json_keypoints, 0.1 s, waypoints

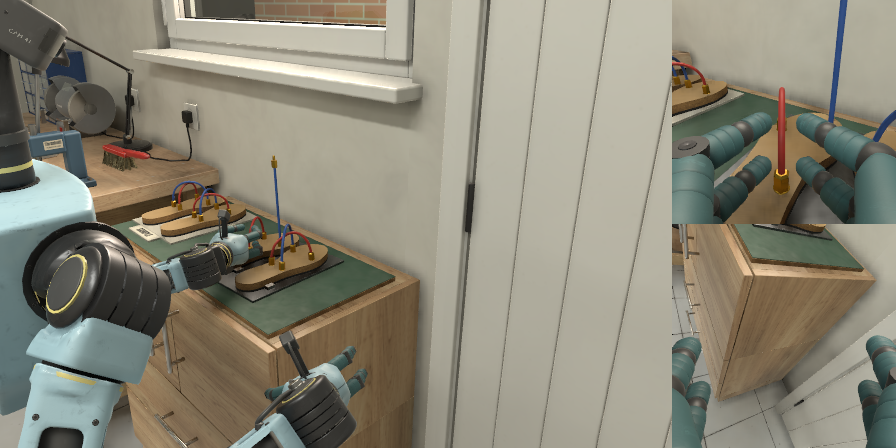R 340 -234 70, 56 68 -48, 83 -41 38, 112, tips 19 -66 131, 19 66 131, -19 66 131, -19 -66 131. L 557 269 86, 84 54 -10, 54 -84 0, 16, tips 18 16 131, 19 -16 131, -19 -17 131, -19 17 131. Base. Camera -99 -772 599, 62 69 -37, 74 -67 -1
{"right": {"points": [272.6, -315.6, 127.4, 285.1, -206.9, 45.2, 394.1, -261.5, 95.0], "thumb": [18.6, -65.9, 131.1], "index": [18.6, 65.7, 131.2], "middle": [-18.6, 65.7, 131.2], "ring": [-18.6, -65.7, 131.2]}, "left": {"points": [456.6, 204.7, 98.0, 566.9, 253.9, 85.7, 547.3, 284.4, 85.6], "thumb": [18.3, 16.2, 131.0], "index": [18.6, -16.2, 130.9], "middle": [-18.6, -17.2, 131.4], "ring": [-18.6, 17.1, 130.7]}, "base": [0.0, 0.0, 0.000]}

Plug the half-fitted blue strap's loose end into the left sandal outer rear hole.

{"right": {"points": [271.7, -315.8, 127.7, 284.2, -207.0, 45.5, 393.2, -261.7, 95.4]}, "left": {"points": [448.6, 197.7, 107.1, 559.3, 246.2, 93.3, 537.7, 279.3, 93.1], "thumb": [18.2, 19.3, 131.1], "index": [18.6, -19.5, 130.9], "middle": [-18.6, -19.2, 131.1], "ring": [-18.6, 19.5, 130.7]}, "base": [0.3, -0.3, 0.000]}
